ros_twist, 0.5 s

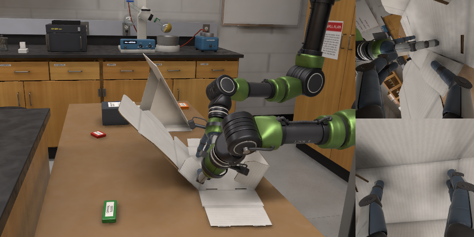R 483 -34 17, 21 -3 -98, -5 -100 2, 126, tips 0 -75 145, 12 74 147, -12 75 146. L 500 68 81, -1 -94 -34, 45 30 -84, 68, tips 0 43 145, 12 -43 147, -12 -43 147. Base. Camera 692 947 464, -12 -95 -29, -99 11 3

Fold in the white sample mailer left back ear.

right_twist: {linear: {x: 0.000, y: 0.000, z: 0.000}, angular: {x: 0.00, y: 0.00, z: 0.00}}
right_gripper: {position: 0.118}
right_thumb: {thumb_x: 0.000, thumb_y: 0.000, thumb_z: 0.000}
right_index: {index_x: 0.000, index_y: 0.000, index_z: 0.000}
right_middle: {middle_x: 0.000, middle_y: 0.000, middle_z: -0.002}
left_twist: {linear: {x: -0.015, y: 0.028, z: 0.017}, angular: {x: -0.01, y: -0.04, z: -0.02}}
left_gripper: {position: 0.069}
left_thumb: {thumb_x: 0.000, thumb_y: 0.001, thumb_z: 0.002}
left_index: {index_x: 0.000, index_y: 0.000, index_z: 0.000}
left_middle: {middle_x: 0.000, middle_y: 0.000, middle_z: 0.000}
cmd_vel: {linear: {x: 0.000, y: 0.000}, angular: {z: 0.000}}
